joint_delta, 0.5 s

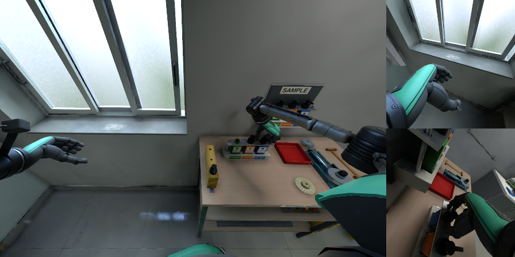R joints 59 64 -67 82 50 -106 132, 441 -509 131, 0 0 -100, -46 -89 0, 44, tips 14 17 124, 24 76 125, 6 76 125, -10 40 64, -22 39 58. L joints 36 89 -43 130 50 -42 95, 467 254 254, 25 -51 -82, -91 -42 -1, 64, tips 15 -7 124, 21 -86 125, 4 -86 126, -12 -87 121, -28 -89 109. Torso joints 334. Base. Camera 102 -24 600, 72 -22 -65, -28 -96 1

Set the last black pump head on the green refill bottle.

R540535498554525453499501t501500500i500500500m500499500r500500501l501500501 L500500500501501500500501t500500500i500500500m500500500r500501500l500500500 B500500500
